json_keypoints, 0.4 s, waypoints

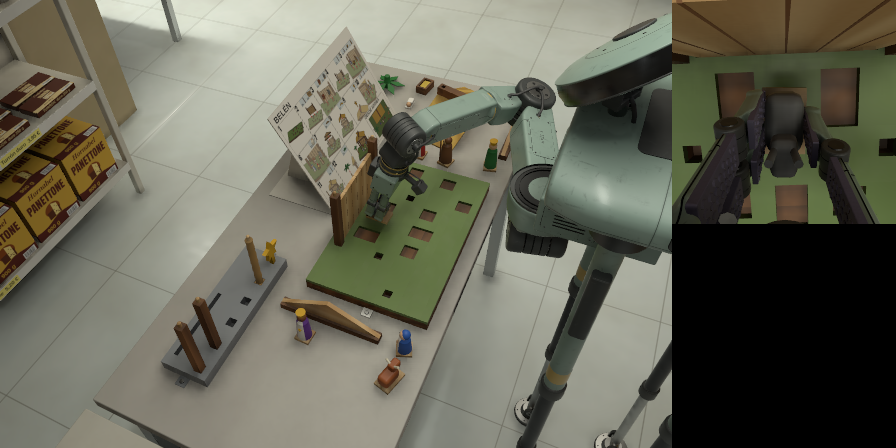R 585 -46 86, 25 0 -97, -3 -100 -1, 27. Base. Camera 164 861 1142, 34 -57 -74, -89 -45 -7
{"arm": {"points": [555.5, -45.2, 202.1, 586.2, -22.1, 86.1, 584.6, -68.9, 85.8]}, "base": [0.0, 0.0, 0.000]}

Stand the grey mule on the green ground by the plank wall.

{"arm": {"points": [568.7, -98.9, 191.3, 599.4, -88.6, 75.3, 599.6, -108.6, 75.3]}, "base": [-0.1, 0.0, 0.000]}
